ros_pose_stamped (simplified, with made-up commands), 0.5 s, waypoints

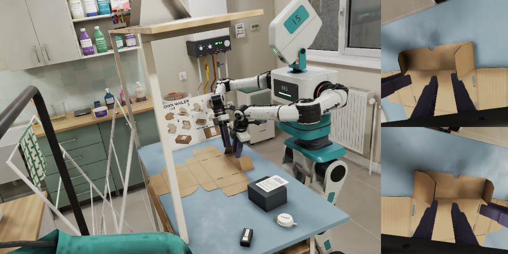R 462 -90 84, 4 35 -93, 4 93 36, 30. L 468 30 88, 2 -36 -93, 4 93 -36, 30. Base. Camera 1037 1249 773, -26 -90 -36, -93 33 -15
right_pose: {position: {x: 0.4619, y: -0.0897, z: 0.0842}, orientation: {x: 0.021, y: 0.983, z: 0.180, w: 0.016}}
right_gripper: {position: 0.0304}
left_pose: {position: {x: 0.4681, y: 0.0296, z: 0.0880}, orientation: {x: 0.016, y: 0.982, z: -0.185, w: 0.015}}
left_gripper: {position: 0.0299}
base: {forward: 0.0000, left: 0.0000, turn_left: 0.000}

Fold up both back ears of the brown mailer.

right_pose: {position: {x: 0.5915, y: -0.1721, z: 0.0627}, orientation: {x: 0.022, y: 0.997, z: 0.066, w: 0.046}}
right_gripper: {position: 0.0545}
left_pose: {position: {x: 0.6008, y: 0.1007, z: 0.0632}, orientation: {x: 0.012, y: 0.994, z: -0.070, w: 0.088}}
left_gripper: {position: 0.0543}
base: {forward: 0.0000, left: -0.0001, turn_left: 0.000}
